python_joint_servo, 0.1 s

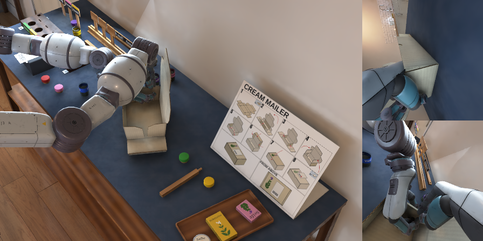R joints 88 6 -67 58 69 -65 -34, 862 149 96, 9 -16 -98, 26 96 -13, 0, tips 19 49 151, 31 60 152, 6 62 154. L joints 62 41 -52 86 81 -29 -105, 861 154 37, 86 -8 -51, 14 99 9, 7, tips 22 -46 152, 30 -75 153, 6 -72 153. Torso joints 490. Base. Camera 502 -1241 1324, 24 66 -71, 94 -34 0
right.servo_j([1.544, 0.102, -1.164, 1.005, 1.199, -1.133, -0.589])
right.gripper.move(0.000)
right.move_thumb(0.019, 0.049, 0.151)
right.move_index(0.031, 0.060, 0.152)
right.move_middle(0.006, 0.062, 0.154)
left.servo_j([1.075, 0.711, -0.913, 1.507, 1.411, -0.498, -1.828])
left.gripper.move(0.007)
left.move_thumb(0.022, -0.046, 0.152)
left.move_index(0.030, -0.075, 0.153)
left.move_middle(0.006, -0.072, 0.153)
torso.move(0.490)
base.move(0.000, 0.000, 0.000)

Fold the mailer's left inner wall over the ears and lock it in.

right.servo_j([1.542, 0.100, -1.165, 1.003, 1.197, -1.130, -0.589])
right.move_thumb(0.021, 0.066, 0.144)
right.move_index(0.031, 0.055, 0.150)
right.move_middle(0.006, 0.057, 0.151)
left.servo_j([1.073, 0.710, -0.913, 1.507, 1.409, -0.491, -1.829])
left.gripper.move(0.000)
left.move_thumb(0.026, -0.069, 0.143)
left.move_index(0.030, -0.065, 0.150)
left.move_middle(0.006, -0.065, 0.151)
